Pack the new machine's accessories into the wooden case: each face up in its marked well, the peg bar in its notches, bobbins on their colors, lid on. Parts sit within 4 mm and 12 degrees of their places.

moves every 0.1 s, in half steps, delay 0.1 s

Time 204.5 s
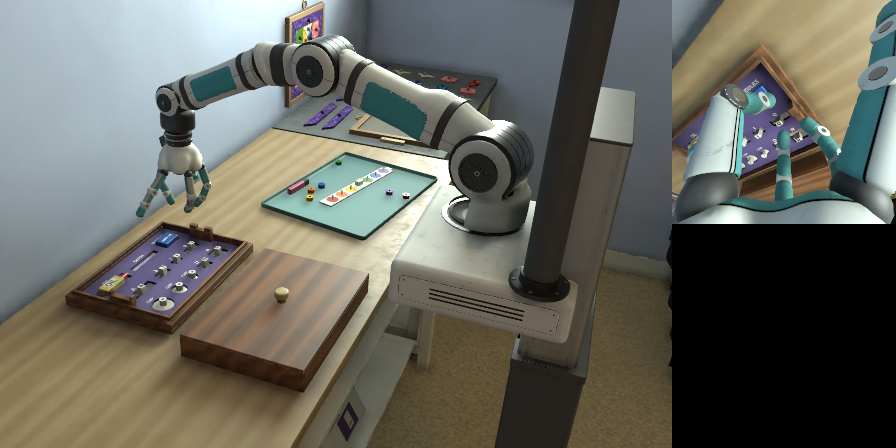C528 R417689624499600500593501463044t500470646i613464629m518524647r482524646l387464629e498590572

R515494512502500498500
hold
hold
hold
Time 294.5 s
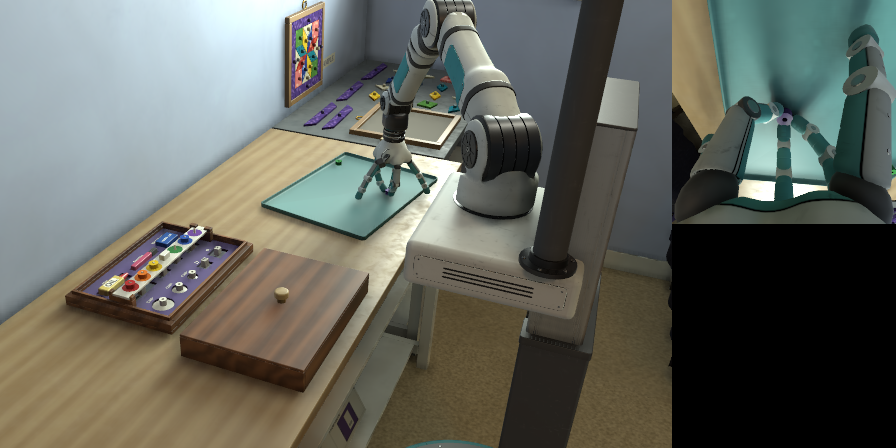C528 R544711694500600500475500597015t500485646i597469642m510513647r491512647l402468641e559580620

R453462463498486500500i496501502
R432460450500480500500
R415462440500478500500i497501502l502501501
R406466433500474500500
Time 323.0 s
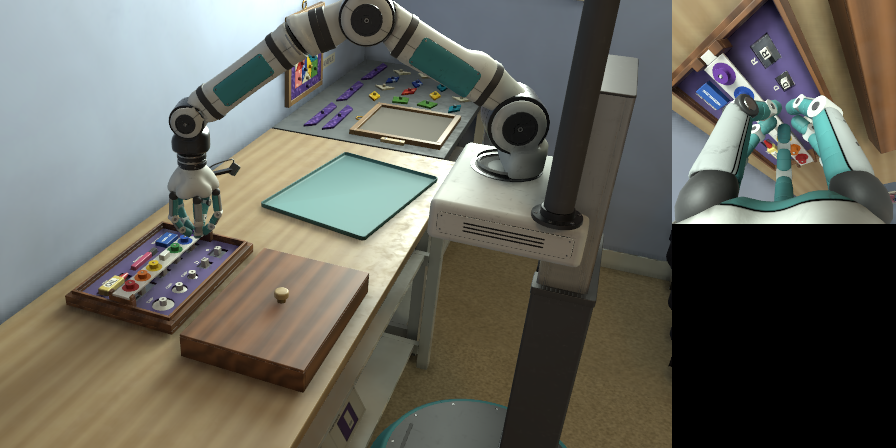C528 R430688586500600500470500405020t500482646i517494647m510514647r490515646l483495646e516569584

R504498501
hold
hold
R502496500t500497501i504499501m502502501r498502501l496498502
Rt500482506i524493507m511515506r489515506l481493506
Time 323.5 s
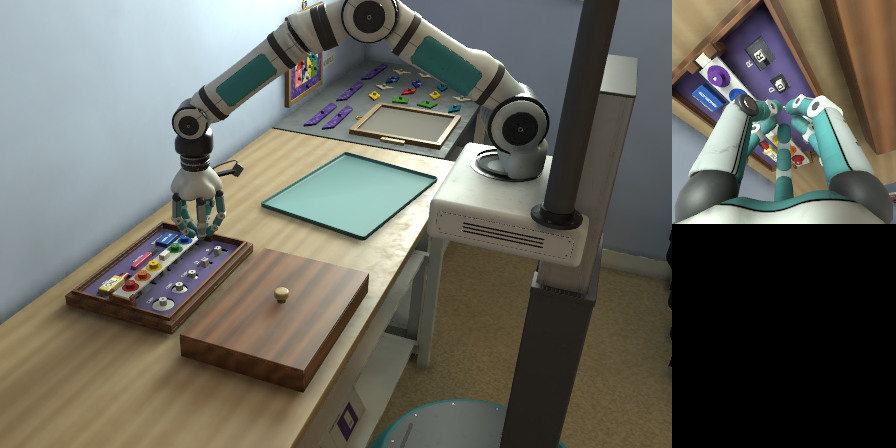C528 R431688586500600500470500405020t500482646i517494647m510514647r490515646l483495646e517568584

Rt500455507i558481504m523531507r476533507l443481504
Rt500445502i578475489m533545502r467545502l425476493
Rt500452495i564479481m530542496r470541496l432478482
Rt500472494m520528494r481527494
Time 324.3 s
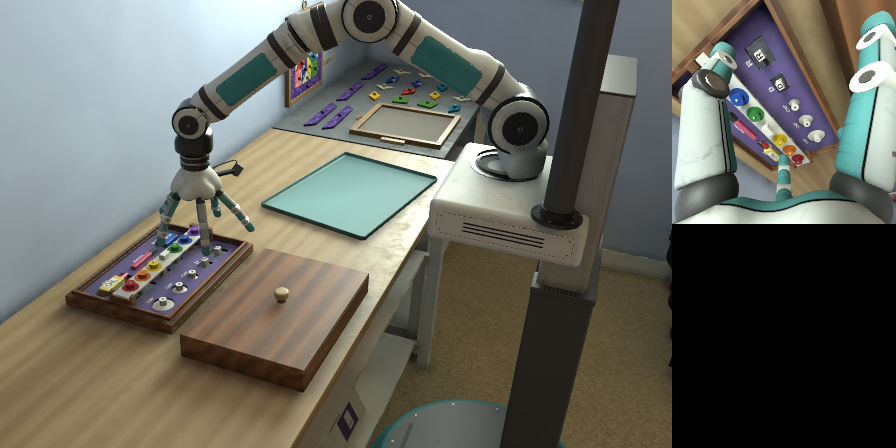C528 R431688586500600500470500405158t500411647i607465634m552571648r448572647l393465634e517568584

R511486493t500513500m496495500r504495500
R523480483500494500500t500513500m495493500r505493500
R539480469500490500500t500508500m494492500r506492500l499500499
R557484453500486500500t500505500m494492500r506492500
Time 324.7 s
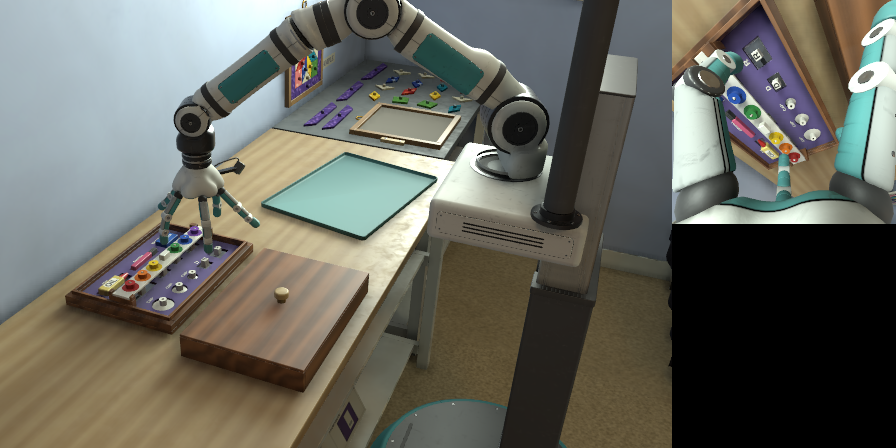C528 R434685584500600500472500404146t500423647i611464631m549567647r451567647l388463630e519566583

R573490437500482500500t500504500m494492500r506491500
R584496429500478500500t500504500m494492500r506491500
R591502424500476500500t500505500m494492500r506491500
R594508420500476500500t500506500m494491500r507491500
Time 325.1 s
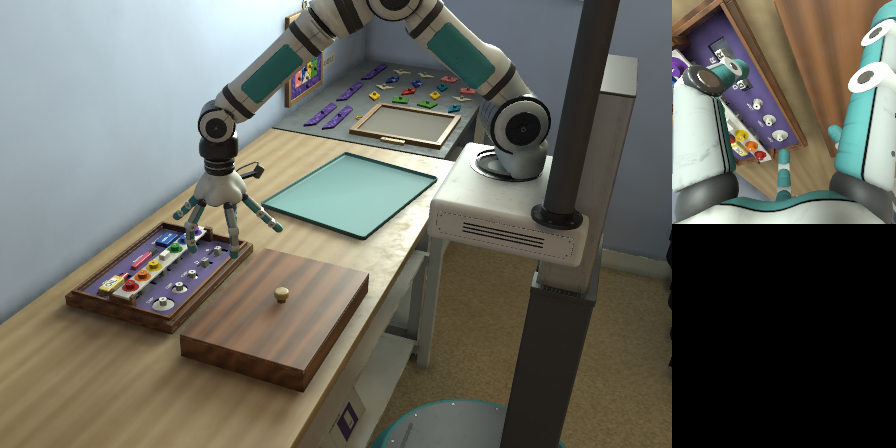C528 R448684570500600501485501401124t500429647i611464631m541557647r459557647l389464631e527556577

R594514420498474498500t500507500m494491500r507491500
R589518427498476498500t500507500m494491500r507491500
R575518438500480500500t500507500m493491500r507491500
R559518450500484500500t500507500m493491500r507491500
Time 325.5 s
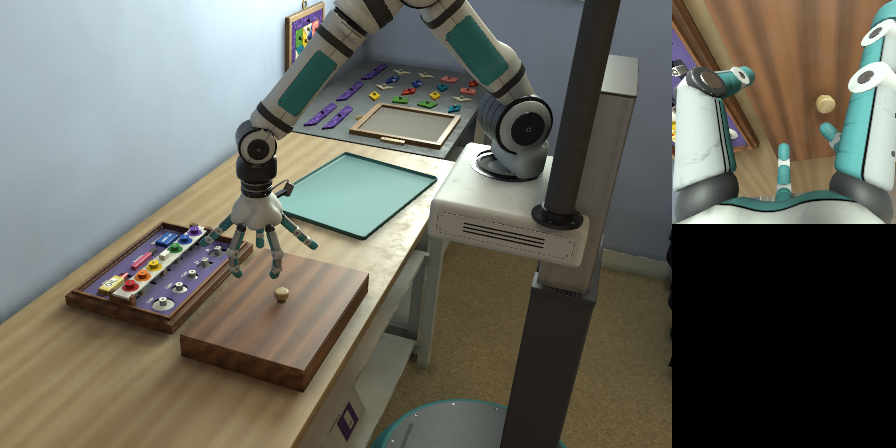C528 R468687553500600501504501400102t500438647i611464631m534546647r467546647l389464631e535549569

R545520464498490498500t500508500m493491500r507490500
R529518478498494498500t500509500m493491500r507490500
R515514490t500510500m493491500r507490500
R507508495500498500500t500510500m493490500r507491500
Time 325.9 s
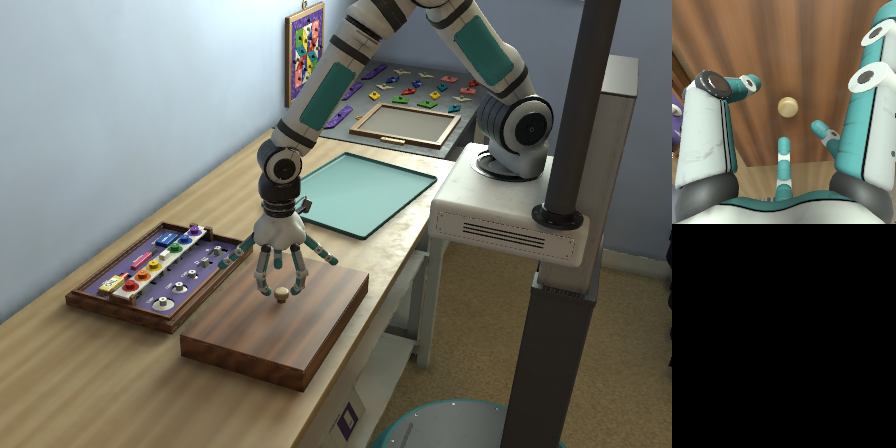C528 R478691544500600501513501401077t500447647i611464631m526536647r475534647l389464631e538548564

Rt500510500m493490500r506491500
Rt500511500m496495500r503495500
R502498502t500511500m497496499r502496500
Rt500511500
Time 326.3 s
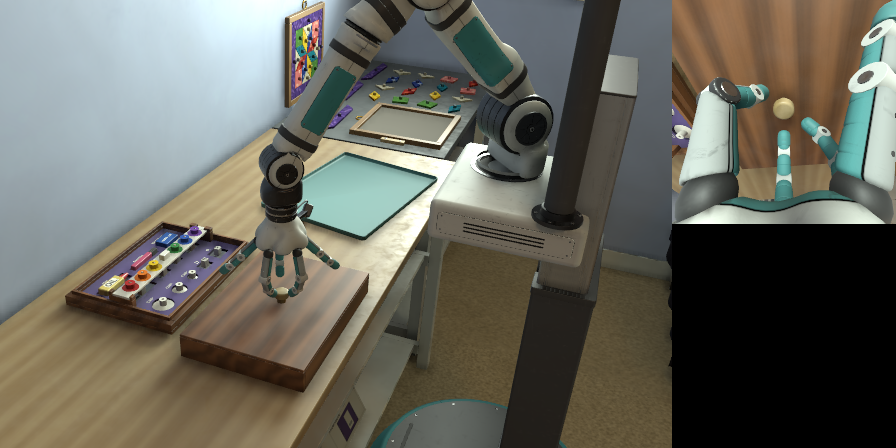C528 R479693544500600501514501401051t500461647i611464631m518525647r482524647l389464631e537549563

Rt500502499m497496499r503497499l499500499
Rt500501500m500499500r501500500
Rt500503500
Rt500504499i501500499m499499499r501498499
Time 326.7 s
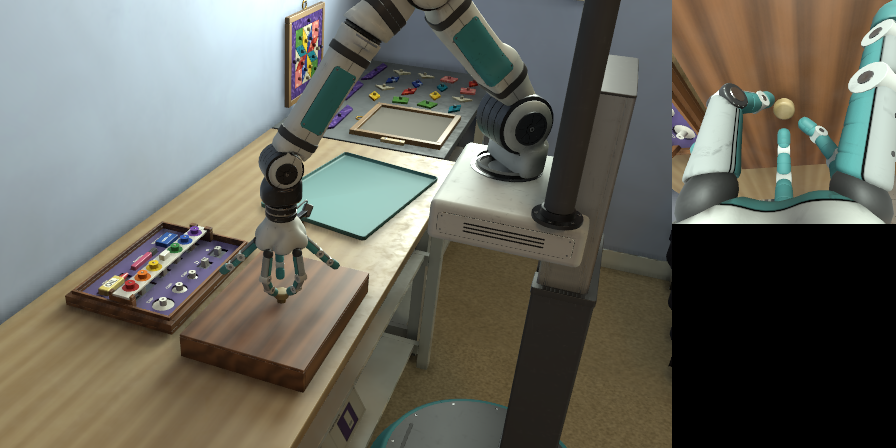C528 R478693544500600501514501401042t500468646i611464631m516522646r484522647l389464631e537549563

Rt500501500i502500498m500501500r499500500
Rt500501500i502499498l497499497
Ri503499497r499501500
hold
Rl497499497
R504504501
R502516500
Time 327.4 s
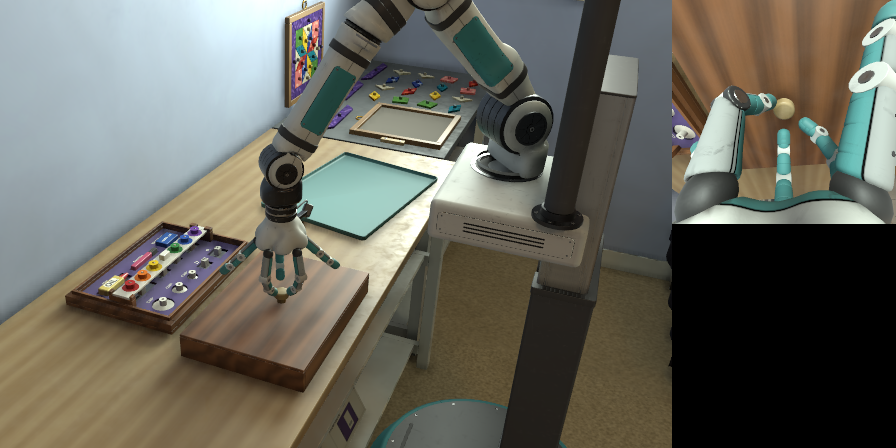C528 R478693544500600501514501401040t500472646i612464630m516523646r483522646l389464631e537549563

R502526500498500502500
R502526500
R504522503500500500500
R502512502
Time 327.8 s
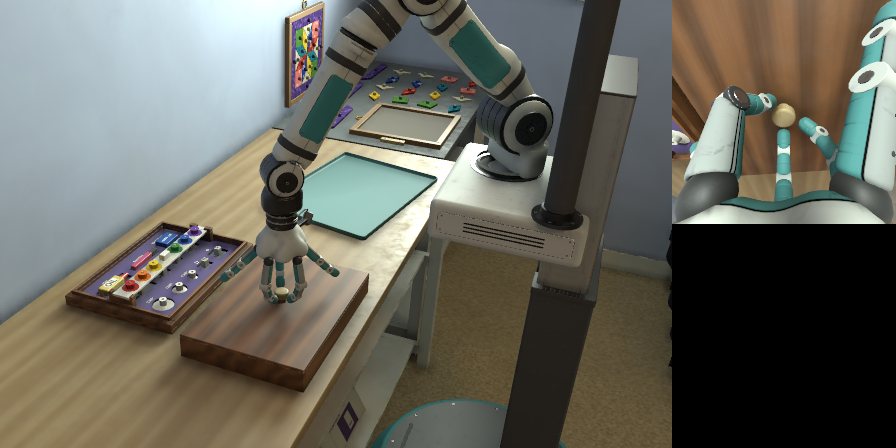C528 R479698544500600500514500401040t500472646i612464630m516523646r483522646l389464631e534551563

R502506500
hold
hold
Ri501500499m500499500r501500500l498499498
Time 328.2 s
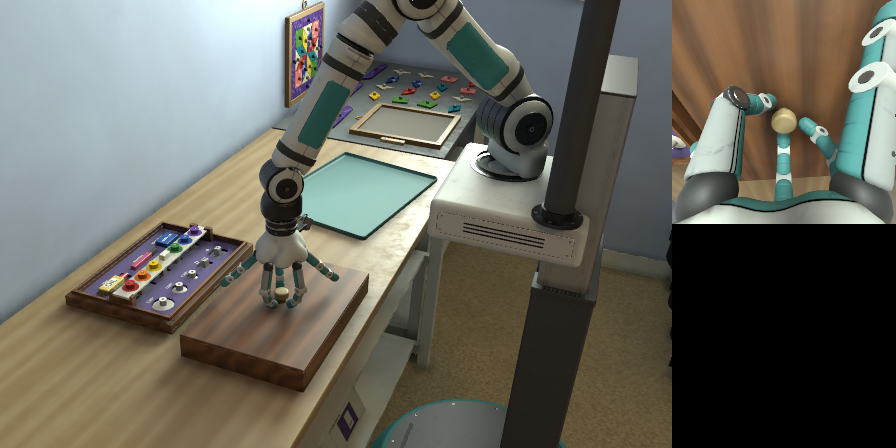C528 R478700544500600500514500401040t500472646i612464630m516523646r483522646l389464631e533553562

Rt500504500m498497500r503497500
Rm498496500
Rt500504500m497496500r503496500
Rt500504500m497496500r503496500
Rt500504500m497496500r503496500
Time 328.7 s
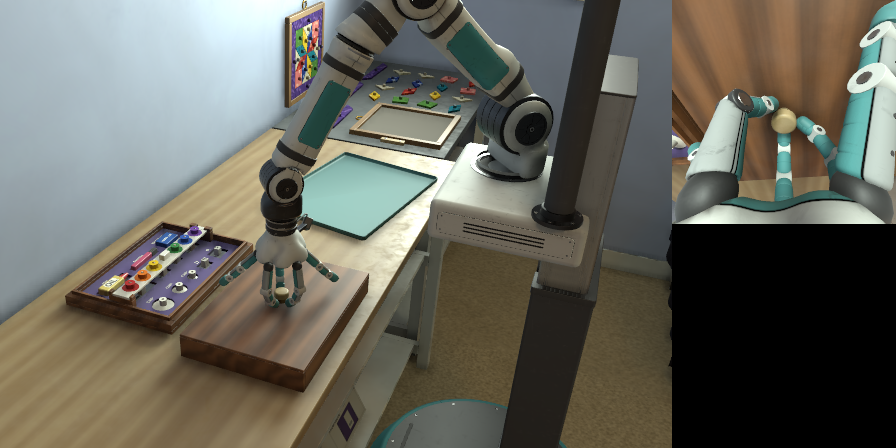C528 R478700544500600500514500401031t500476646i611464631m514519647r486519647l387463629e533553562

Rt500504500m497496500r503496500
Rt500499500m497496500r503496500
Rt500508496i501499499m496494496r504494496l501500501
Rt500518489i499500501m490487490r509487490l503501503
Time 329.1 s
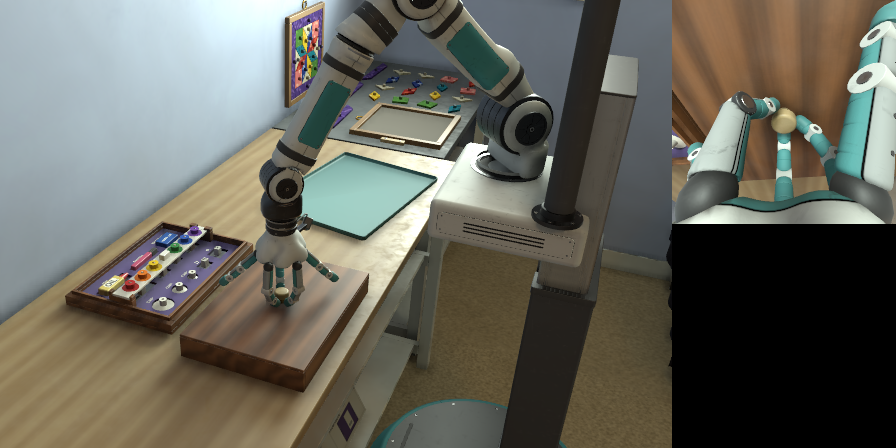C528 R478700544500600500514500401025t500478647i611464631m512516647r489516647l387463629e533553562

Rt500527482i496501504m486481484r514481484l506502506
R502496502i493502506l508503507
Rt500524484i493502506m487482487l507502506
Ri494502505r513482487l506502505
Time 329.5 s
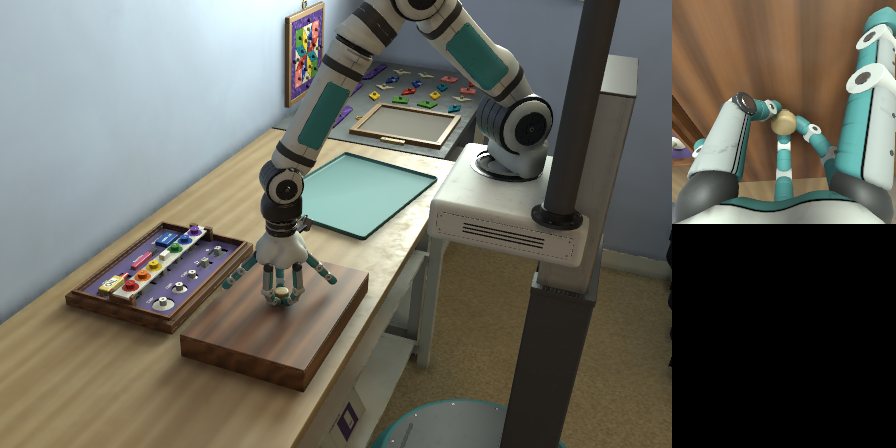C528 R479701544500600500514500401020t500482645i606465635m510514645r490514645l394465635e533553562

Rl505502503
Ri497501502l503501502
Rl502501502
R502492500l505502503
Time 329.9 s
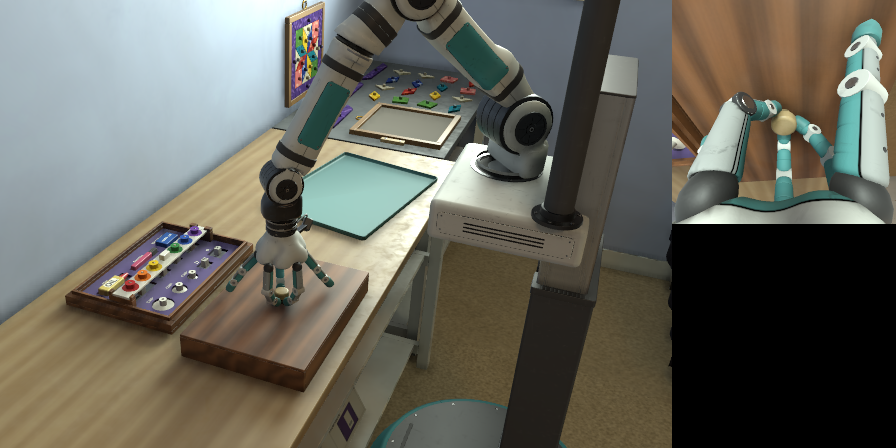C528 R479701544500600500514500401020t500481645i599467640m510514645r490514645l400467639e532553562

Ri501500499l503501502
R502492500l500500499
hold
hold
hold
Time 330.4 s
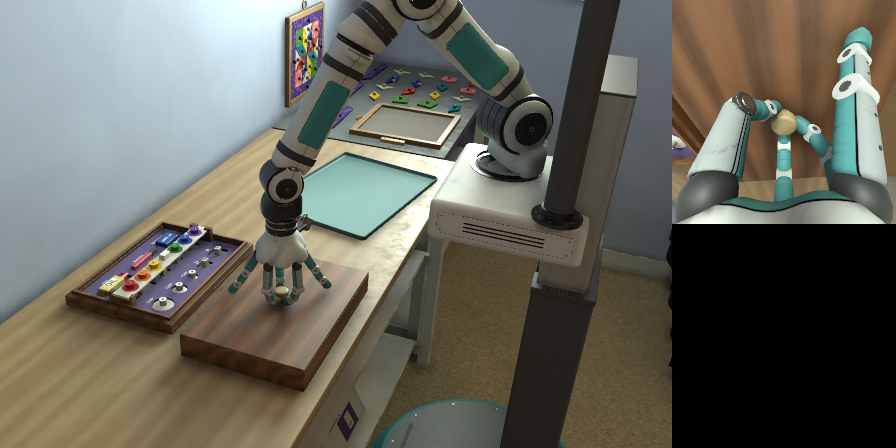C528 R478700544500600500514500401020t500482645i595469643m510514645r490514645l405469643e533553562

R499482504
R495468505
R482454514
R465444521
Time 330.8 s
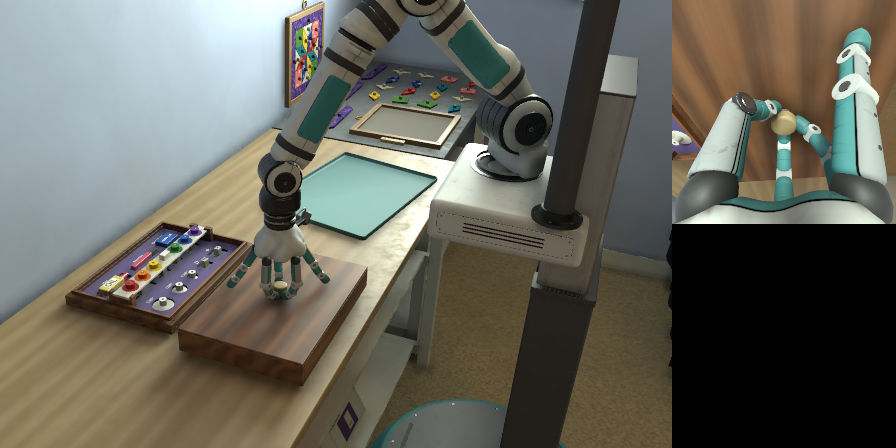C528 R477696544500600500514500401020t500482645i595469643m510514645r490514645l405469643e534551563

R445440533
R430444543
R419450548
R414458551
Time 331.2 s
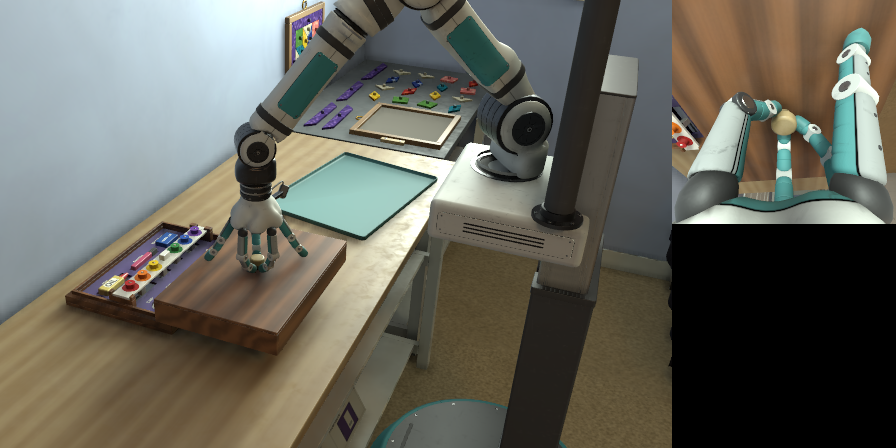C528 R464685552500600500514500401020t500482645i595469643m510514645r490514645l405469643e535550568

R414464553
R412468553
R412474553
R410478552500498502500
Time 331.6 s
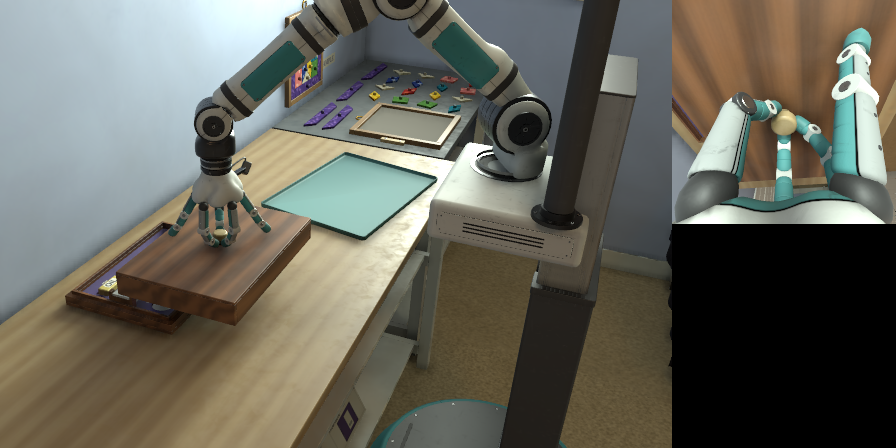C528 R444678563501600500514500401020t500482645i595469643m510514645r490514645l405469643e528555573

R410484554
R412490555
R419500549
R428506543
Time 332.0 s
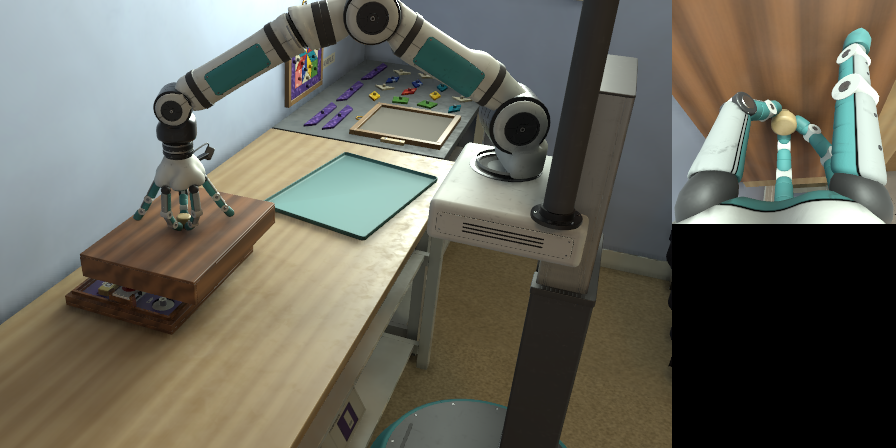C528 R424677575501600500515500401020t500482645i595469643m510514645r490514645l405469643e517568578

R447514533
R467518522
R484516512t500523485m488481486r512482486
R495508503
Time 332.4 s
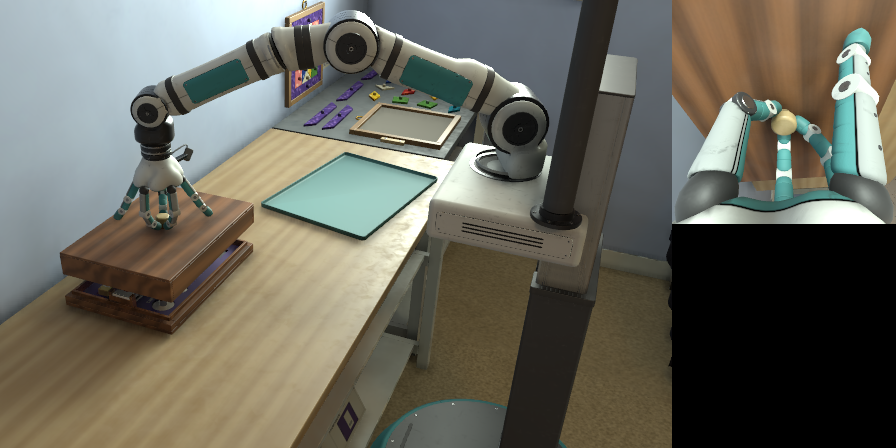C528 R413681581500600500515500401020t500482645i595469643m510514645r490514645l405469643e509582582

R500500500
R502496500
hold
hold
hold
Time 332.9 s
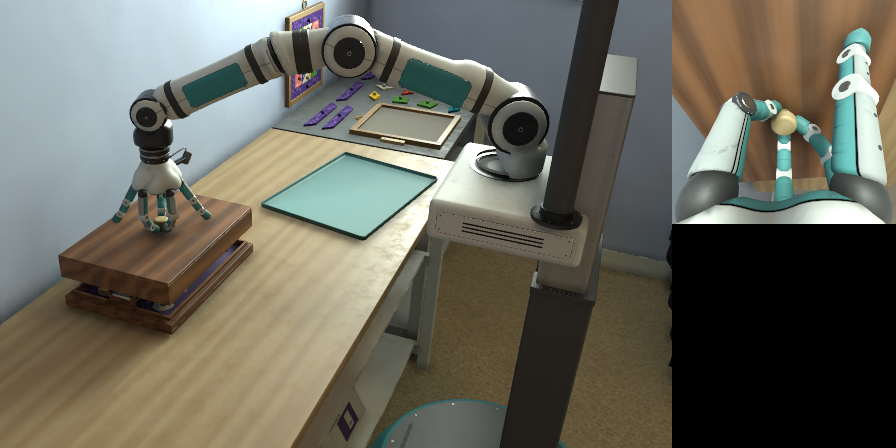C528 R412683582500600500515500401020t500481645i595469643m510514645r490514645l405469643e508584582

hold
R504496501
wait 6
R504510499
R504526499500502498500
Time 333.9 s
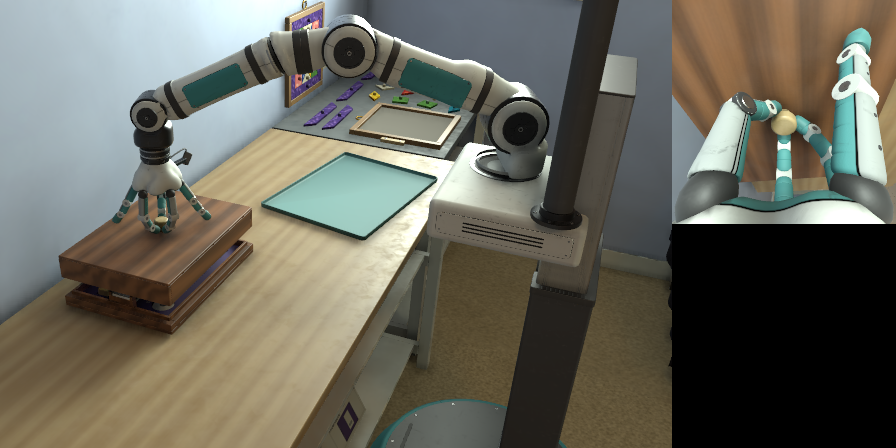C528 R412683581500600500515500401020t500481645i595469643m510514645r490514645l405469643e508584582

R502532498
R500528500
R504520501500500502500
R504512503
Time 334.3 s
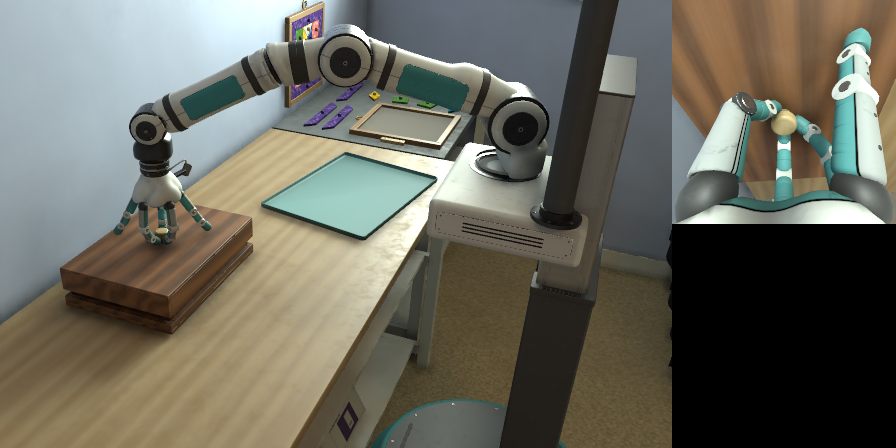C528 R412691581501600500514500401019t500481645i595469643m510514645r490514645l405469643e507589581

R504506503
R504506501
hold
R504496501
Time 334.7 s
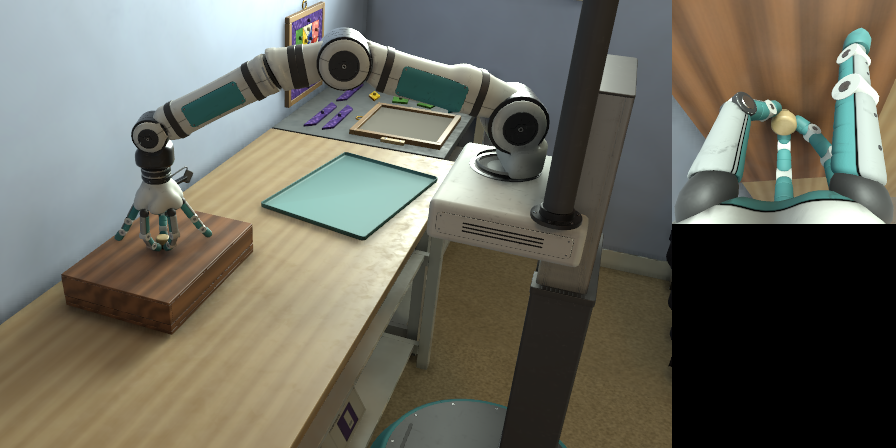C528 R412694581500600500514500401019t500481645i595469643m510514645r490514645l405469643e506590581

hold
hold
R502498500t500512494i502499499m494490494r506490494l497499498
Rt500499500i501500500m500499500r500499500l499500500
Rm500501500r500501500
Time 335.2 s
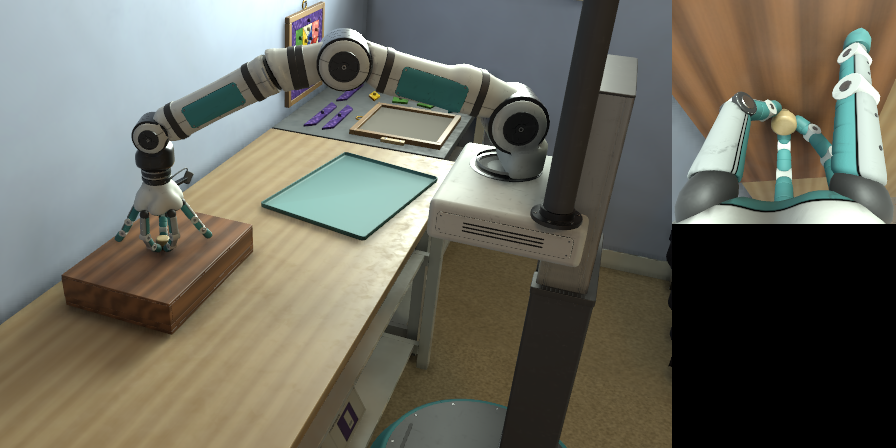C528 R412694581500600500514500401020t500481645i595469643m511514645r490514645l406469644e506591581

R504498503m500501500r500501500
Rt500500499m500501500r500501500
Rt500499500i502499499m501501500r499501500
Rt500495500i505498496m504505500r496506500l496498497
